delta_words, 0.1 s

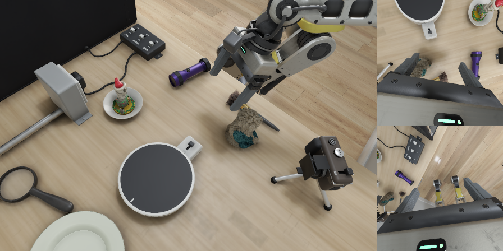R -6 258 817, 0 100 0, -6 0 100, 110. L 119 440 367, -32 94 -13, -37 0 93, 98. Camera 604, 7 86 51, 100 -8 0

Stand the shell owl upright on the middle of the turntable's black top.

R right 0 tipaway 0 L right 48 up 2 near 14 tipaway 0
